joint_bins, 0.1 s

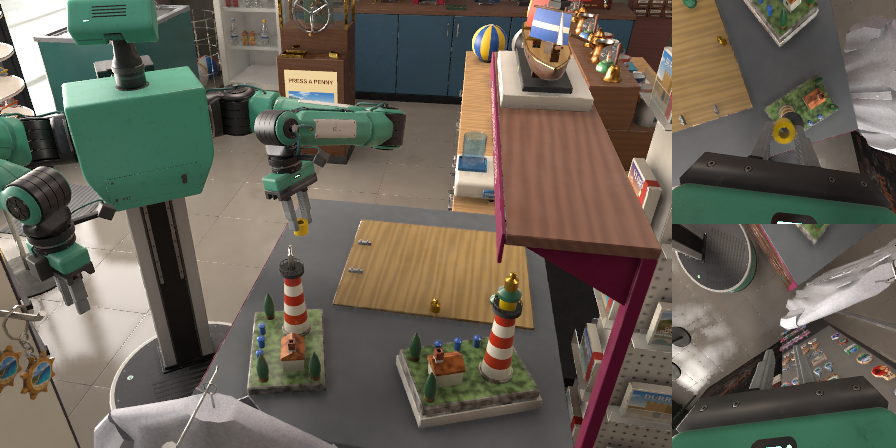R joints 122 34 -118 90 -63 81 109, 631 -199 338, 0 1 -100, 88 48 1, 28. L joints 86 52 -68 120 84 -108 91, 524 251 317, 19 10 -98, 44 -90 0, 30. Torso joints 677. Base. Camera 1501 -85 954, -78 33 -53, 41 91 -2

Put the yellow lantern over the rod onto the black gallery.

128 128 127 128 128 127 128 65 131 126 122 128 128 132 131 47 128 128 128 128
